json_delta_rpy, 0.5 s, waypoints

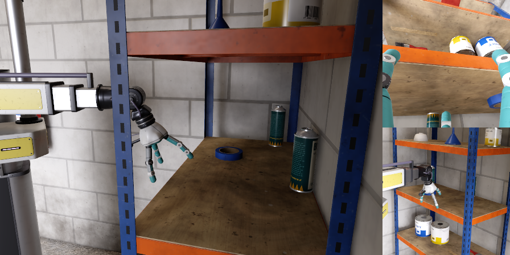R 344 560 43, 17 38 -91, -47 84 26, 142, tips 0 -82 147, 71 41 147, -71 41 147. Camera 1119 204 361, -85 49 -22, 50 87 0

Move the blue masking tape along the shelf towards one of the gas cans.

{"arm": {"position": {"x": -62.4, "y": 186.1, "z": 22.3}, "rotation": {"roll": 7.9, "pitch": -7.7, "yaw": 12.5}}}
